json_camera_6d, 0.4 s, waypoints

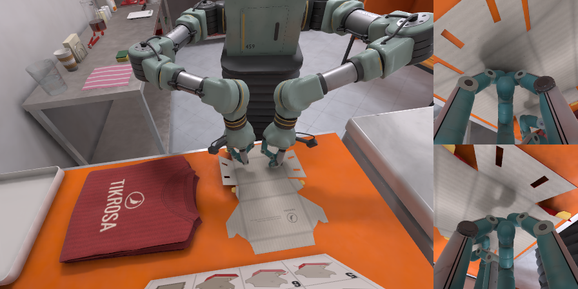R 89 46 668, 25 69 68, -8 -69 72, 7, tips 0 -4 141, 10 5 147, 17 -9 108. L 176 59 681, -8 78 62, 12 63 -77, 6, tips 0 6 142, 7 -4 145, 17 10 108. Base. Camera 571, -8 -67 -74
{"right": {"position": [0.089, 0.046, 0.668], "rotation": [-0.966, 0.232, 0.114, -0.079, -0.686, 0.723], "gripper": 0.007, "thumb": [0.000, -0.004, 0.141], "index": [0.010, 0.005, 0.147], "middle": [0.017, -0.009, 0.108]}, "left": {"position": [0.176, 0.059, 0.681], "rotation": [0.990, -0.010, 0.142, 0.117, 0.627, -0.770], "gripper": 0.006, "thumb": [0.000, 0.006, 0.142], "index": [0.007, -0.004, 0.145], "middle": [0.017, 0.010, 0.108]}, "base": [0.000, 0.000, 0.000]}

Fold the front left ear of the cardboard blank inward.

{"right": {"position": [0.091, 0.052, 0.676], "rotation": [-0.960, 0.261, 0.098, -0.112, -0.683, 0.722], "gripper": 0.006, "thumb": [0.000, -0.004, 0.142], "index": [0.009, 0.005, 0.146], "middle": [0.017, -0.009, 0.108]}, "left": {"position": [0.176, 0.065, 0.688], "rotation": [0.990, -0.013, 0.140, 0.117, 0.629, -0.768], "gripper": 0.013, "thumb": [0.000, 0.004, 0.141], "index": [0.019, -0.008, 0.151], "middle": [0.017, 0.010, 0.108]}, "base": [0.000, 0.000, 0.000]}
